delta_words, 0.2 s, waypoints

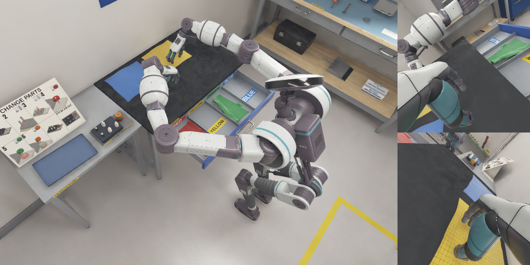R -80 1301 1453, -11 99 9, -66 0 -75, 61, tips 21 17 153, 30 99 155, 6 99 154. L -94 1222 1129, 0 100 1, -66 1 -75, 57, tips 22 -19 153, 30 -97 155, 6 -97 155. Base. Camera 2158, 6 84 54, 100 -7 0

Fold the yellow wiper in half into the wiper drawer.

R left 1 down 2 tipaway 0 open 1t500499500i500501500m500500500 L right 0 tipaway 0 open 1t500500500i500500500m500500500 B500500500
